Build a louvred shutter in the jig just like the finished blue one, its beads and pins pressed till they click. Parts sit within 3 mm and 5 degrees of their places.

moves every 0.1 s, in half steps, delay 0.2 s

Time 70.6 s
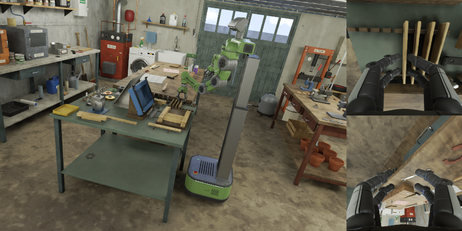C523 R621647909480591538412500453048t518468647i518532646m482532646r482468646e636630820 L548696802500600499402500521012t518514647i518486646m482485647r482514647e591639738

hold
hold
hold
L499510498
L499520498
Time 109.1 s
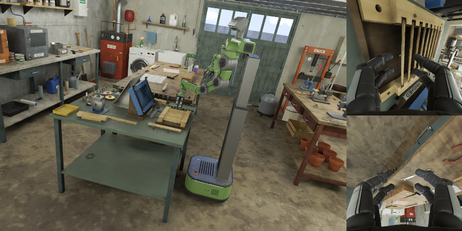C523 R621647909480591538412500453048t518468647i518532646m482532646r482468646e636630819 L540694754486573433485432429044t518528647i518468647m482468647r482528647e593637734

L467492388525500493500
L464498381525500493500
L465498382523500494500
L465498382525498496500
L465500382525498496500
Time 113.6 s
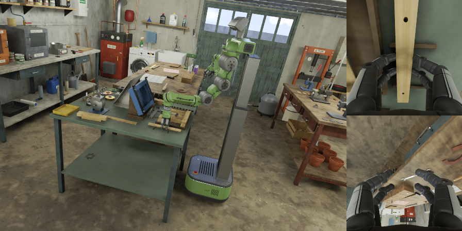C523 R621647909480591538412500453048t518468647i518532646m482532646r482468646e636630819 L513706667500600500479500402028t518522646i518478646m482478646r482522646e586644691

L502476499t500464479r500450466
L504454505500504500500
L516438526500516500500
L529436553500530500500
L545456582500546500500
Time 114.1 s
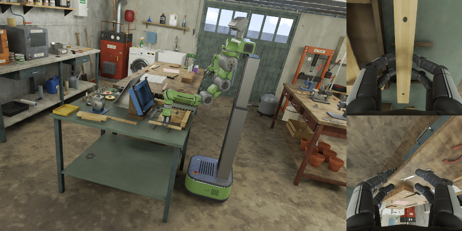C523 R621647909480591538412500453048t518468647i518532646m482532646r482468646e636630819 L514698669500600500475500403028t518521645i518478646m482478646r482521646e587643691

L555478605502560499500
L559492614502566499500
L561494612502566499500
L561494612502568499500
L561492610502568499500
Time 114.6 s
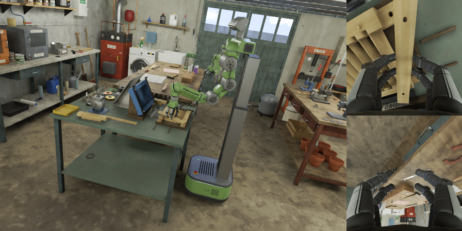C523 R621647909480591538412500453048t518468647i518532646m482532646r482468646e636630819 L526692691499600500436499423028t518521645i518478646m482478646r482521646e599644698

L564492597502568499500
L566490583502566499500
L569488558502566499500
L573488534503568498500
L575492507503566498500
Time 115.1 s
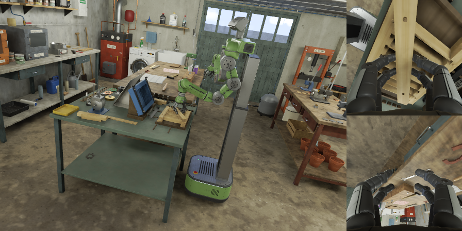C523 R621647909481591538412500453048t518468647i518532646m482532646r482468646e636630819 L543689717499600499402499478028t518521645i518478646m482478646r482521646e617643700

L569500491502560499500
L544518488502538499500
L519532492502516499500
L503526498
hold
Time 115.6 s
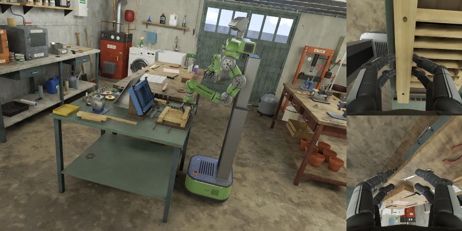C523 R621647909480591538412500453048t518468647i518532646m482532646r482468646e636630820 L557691718500600501402500520028t518521645i518478646m482478646r482521646e629641697

hold
L502500499
hold
hold
hold
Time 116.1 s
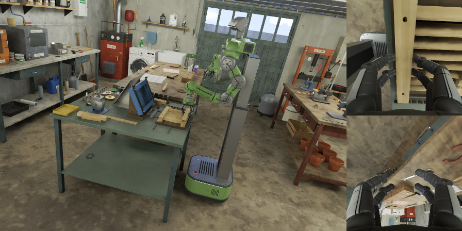C523 R621647909480591538412500453048t518468647i518532646m482532646r482468646e636630820 L557693718500600501402500520028t518521645i518478646m482478646r482521646e630641697

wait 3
L500500497
hold
L500500497
hold
hold
L503506498497502500500
L508514497496504501500
L506516498
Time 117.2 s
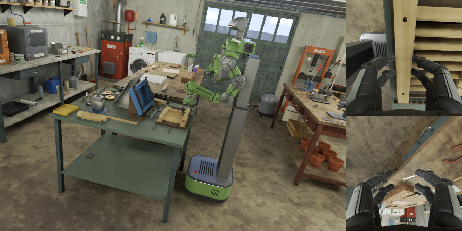C523 R621647909480591538412500453048t518468647i518532646m482532646r482468646e636630820 L557693717500600500402500520028t518521645i518478646m482478646r482521646e630642697

L503514498
L500518497
L500524497
L502530499t500465480m500551466r500451468
L502540499r500451467
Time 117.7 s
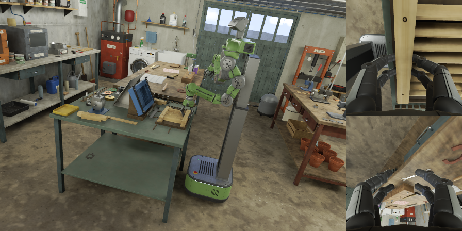C523 R621647909480591538412500453048t518468647i518532646m482532646r482468646e636630819 L557697717500600499402500522027t519521645i518477646m482477646r482521645e630642696

L500542497
L502542496499500496500
L503536498
L503528498
L503514498
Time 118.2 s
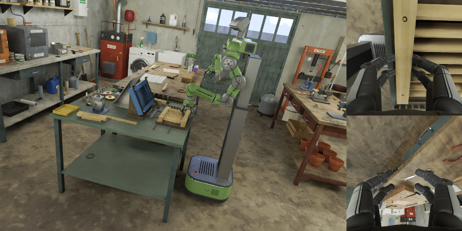C523 R622647909480590538412500453048t518468647i518532646m482532646r482468646e636630819 L557697717499600499402499521027t519520645i518477645m482477646r482520644e630643697

L503502498
L502500499
hold
hold
hold
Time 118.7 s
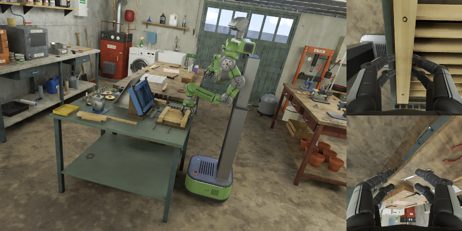C523 R621647909480591538412500453048t518468647i518532646m482532646r482468646e636630820 L557697717501600499402501521027t519521645i518477646m482477646r482521645e630643696

R513504484498494497500t500503500i500498500m500498500r500502500 L502500499t500472487i500542478m500542478r500460479
R530510466495484494500t500505499i500494499m500494499r500507499 L502498499t500490496i500516495m500516495r500485495
R552516446491474489500t500516496i500477494m500477494r500523494 Lt500501500i500500501m500500501r500500501
R567522429489466486500t500502500i500497500m500497500r500503500 Lt500501500i500499500m500499500r500501500
R576526419486460486500t500496502i500505502m500505502r500495502 Lt500501500i500499500m500499500r500501500
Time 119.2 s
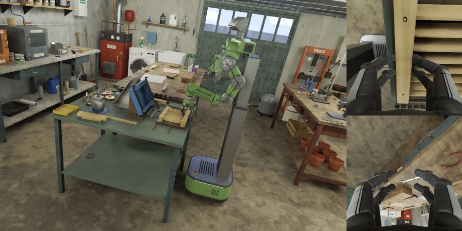C523 R627649903481592533417502445034t518475645i518524645m482524645r482476645e638629815 L557697717501600499402501521030t519522645i518476647m482476647r482522646e630642696

R578528415485458484500t500493502r500489503 L502498499t500501499i500499499m500499499r500501499
R578528415484458482500e501478456 L502482499t500501499i500498499m500498499e500502500
R578530415484458482500t500499500 L496462501501498502500r500500499
R573532414482456481500e493486459 L473440508504482502500i500499500m500499500
R557536414484454480500 L447430517507462502500t500501501i500499501m500499501r500502501
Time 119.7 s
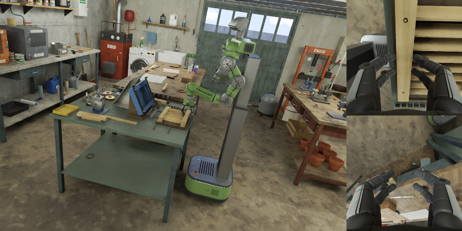C523 R647656881485598515443504418041t518471647i518529647m482529647r482472646e639624803 L557693717500600499402500521035t519525645i518474646m482474646r482524645e630642697

R504542431485458481500 L419434526511440504500t500502501r500503501
R444548452488466484500 L401448533514426504500t500502501i500499500m500499500r500503501
R404542482491478489500 L391452536515420506500t500502501
R390532503495488494500 L389452534515418506500
R384526515498494497500 L400452525515418509500r500501500
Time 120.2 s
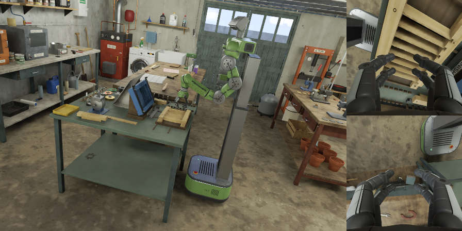C523 R643666866497600502472501404042t518471647i518529647m482529647r482471646e637625792 L536677724495600507405497468039t519527646i518472646m482472646r482527646e609641702

R384526518499496498500 L411450510513418510500
R386526517500496500500 L439450472512420511500
R387524515 L467454432509426511500
R389522514501496502500 L501464402506442511500
R397520512 L527474386502456509500
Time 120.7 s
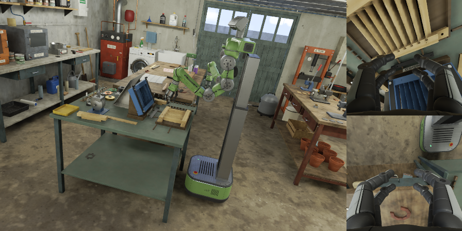C523 R613673870500600500477500403042t518471647i518529647m482529647r482471646e637631799 L516665721480598509450498413040t519528646i518472646m482472646r482528646e595641704

R419516511500498503500 L542480382501464507500
R447510507500498503500 L543480384499468506500
R472504504 L543482384499470506500
L544482381497468505500
L544482381497468505500
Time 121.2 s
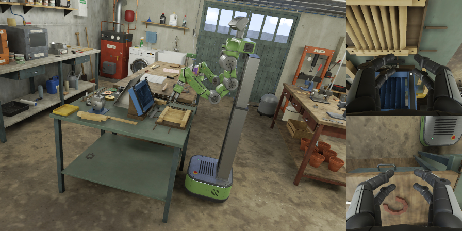C523 R595677872501600500479500402042t518471647i518529647m482529647r482471646e632634807 L524659692471596503483498402040t519528646i518472646m482472646r482528646e605642699

L544482381497468505500
L543482384498468507500
L543482384497466505500
L543482384498468504500
L542482382498468504500
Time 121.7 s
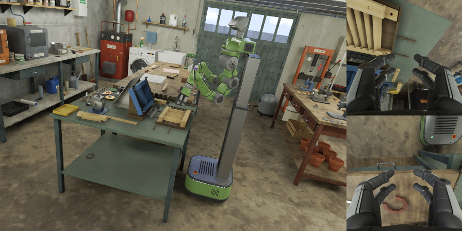C523 R595677872500600500479500402042t518471647i518529647m482529647r482471646e632634807 L535654661466594493513497401040t519528646i518472646m482472646r482528646e609642696

L542482382497468505500
L542482382497468505500
L542482382499468506500
L542480382499468506500
L540480386497470505500
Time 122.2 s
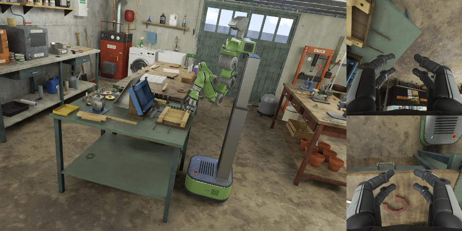C523 R595677872500600500479500402042t518471647i518529647m482529647r482471646e632634807 L546650631465592483541498409040t519528646i518472646m482472646r482528646e606640688

L538482396497472505500
L531486420498478504500
L522490444498486501500
L510494471497492500500
L504498492
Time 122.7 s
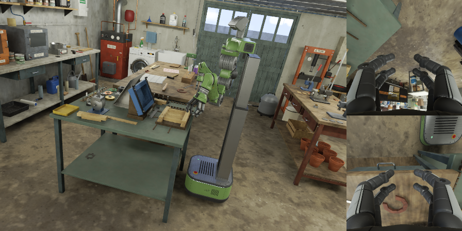C523 R595677872500600500479500402042t518471647i518529647m482529647r482471646e632634807 L554646607466591475560500420040t519528646i518472646m482472646r482528646e603638675

hold
hold
hold
hold
R502500503 L502498503
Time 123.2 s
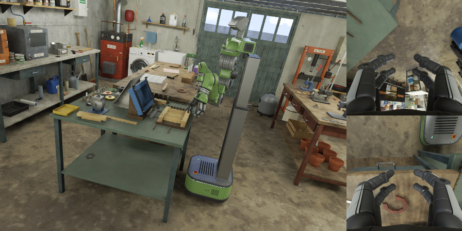C523 R595677872500600500479500402042t518471647i518529647m482529647r482471646e632634807 L555646606467590473561499421040t519528646i518472646m482472646r482528646e603638675

hold
hold
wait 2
B500501500
B500504500
L502500499 B500508500
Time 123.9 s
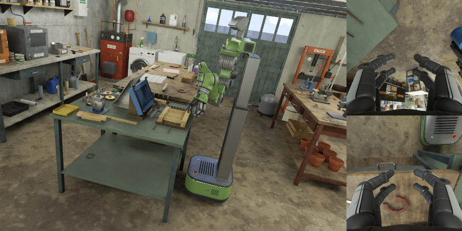C523 R595677872500600500479500402042t518471647i518529647m482529647r482471646e631634807 L555645606467590473561499421040t519528646i518472646m482472646r482528646e603638675

B500513500
B499518500
B499523500
B499528500
B500532500
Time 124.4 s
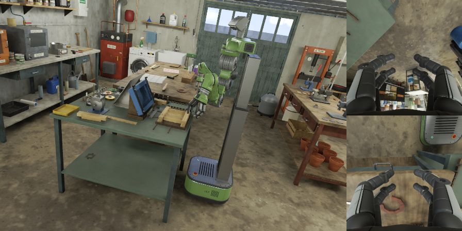C523 R594677865500600500479500402042t518471647i518529647m482529647r482471646e630634800 L553645599467590473561499421040t519528646i518472646m482472646r482528646e602638668

B499536500
B499539500
B499543500
B499547500
B499551500
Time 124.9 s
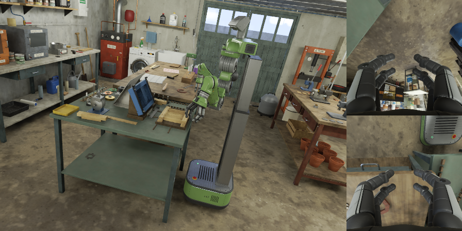C523 R590677847500600500479500402042t518471647i518529647m482529647r482471646e626634781 L550645581467590473561499421040t519528646i518472646m482472646r482528646e598638649

B499554500
B499557500
B498559500
B498562500
B498564500
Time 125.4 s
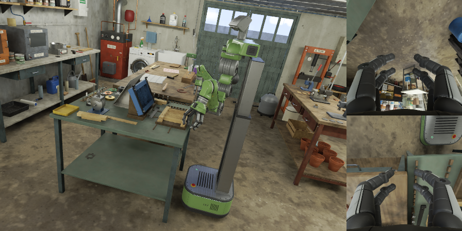C523 R584677818500600500479500402042t518471647i518529647m482529647r482471646e621634753 L544645552467590473561499421040t519528646i518472646m482472646r482528646e592638621

B499566500
B499567500
B498568500
B498569500
B498570500
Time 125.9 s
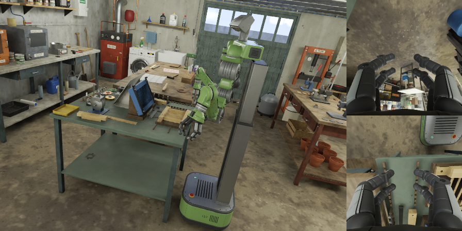C523 R578677785500600500479500402042t518471647i518529647m482529647r482471646e615634720 L538645519467590473561499421040t519528646i518472646m482472646r482528646e586638587

B498570500
B498570500
B499570500
B499569500
B498568500
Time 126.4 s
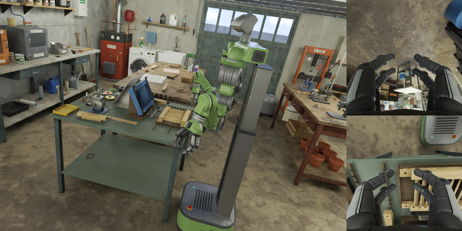C523 R571677749500600500479500402042t518471647i518529647m482529647r482471646e608634684 L531645483467590473561499421040t519528646i518472646m482472646r482528646e579638551

B498566500
B498564500
B499563500
B499561500
B499558500
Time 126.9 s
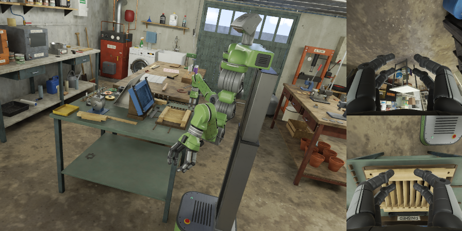C523 R565677715500600500479500402042t518471647i518529647m482529647r482471646e601634650 L524646449467590474561499421040t519528646i518472646m482472646r482528646e573638518

B498555500
B498552500
B499549500
B499545500
B499542500
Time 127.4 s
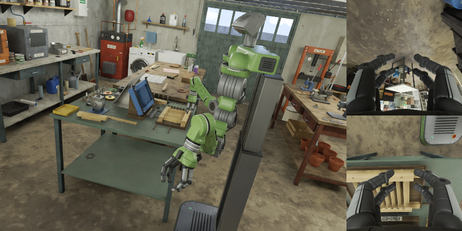C523 R559677687500600500479500402042t518471647i518529647m482529647r482471646e596634622 L519646421467590474561499421040t519528646i518472646m482472646r482528646e567638490

B499538500
B499534500
B499529500
B500525500
B500520500
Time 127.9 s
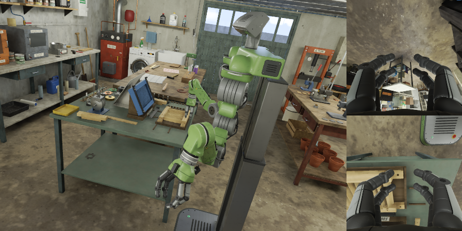C523 R556677668500600500479500402042t518471647i518529647m482529647r482471646e592634604 L515646402467590474561499421040t519528646i518472646m482472646r482528646e564638471

B500516500
B499511500
B500506500
B502504500
B510510500
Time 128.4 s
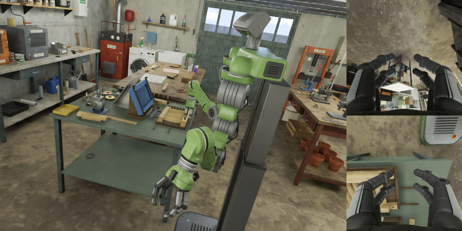C523 R554677661500600500479500402042t518471647i518529647m482529647r482471646e591634596 L514646395467590474561499421040t519528646i518472646m482472646r482528646e562638464

B521520501
B531529501
B537534501
B536534500
B529528500
